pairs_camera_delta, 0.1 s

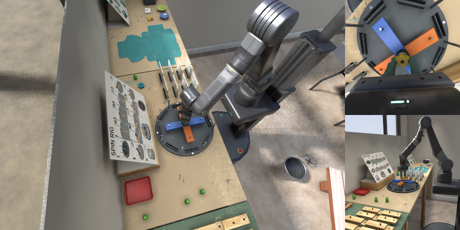R 75 27 912, -2 47 88, -28 84 -46, 35. Base. Camera 917, 2 -47 -88

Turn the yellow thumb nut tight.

position x=+1 y=+1 z=+0 rotation rx=-0.4 ry=+10.0 rz=+18.5 grip=-12
